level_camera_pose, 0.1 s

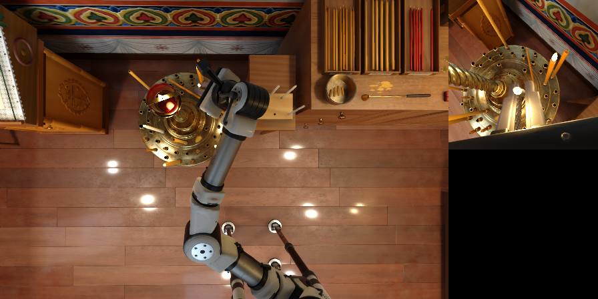R -51 712 169, -50 82 29, 51 0 86, 7. Base. Camera 1173, 2 100 1, 100 -2 0
R487678292450582529551500586007 B500500500

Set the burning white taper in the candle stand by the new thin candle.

R487681292450582529551500586000
